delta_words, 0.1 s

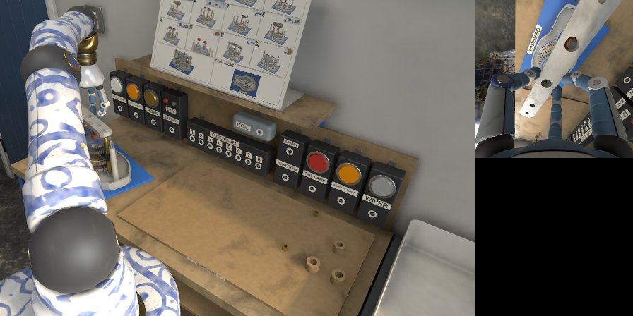R -385 492 939, -5 100 -5, 75 6 66, 30, tips 0 -31 147, 14 13 143, -12 13 143. Base. Camera 685, 4 55 84, 100 -7 0

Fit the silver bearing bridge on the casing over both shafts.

R right 11 down 4 away 5 tipaway 0 close 15t500518493i497491497m504486495 B500500500
